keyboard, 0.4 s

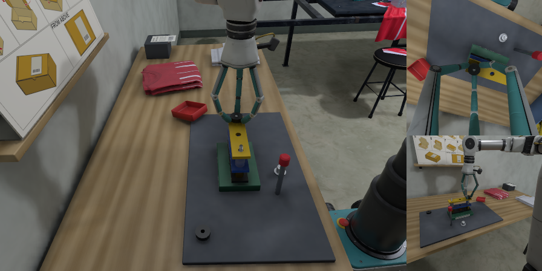R 68 401 552, 0 100 0, -17 0 -99, 28, tips 0 -20 200, 18 10 200, -17 10 200. Camera 542, -2 64 77, 100 4 0

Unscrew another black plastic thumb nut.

> f1 x19 thumb 0 18 -8 index -26 -13 -13 middle 26 -15 -13
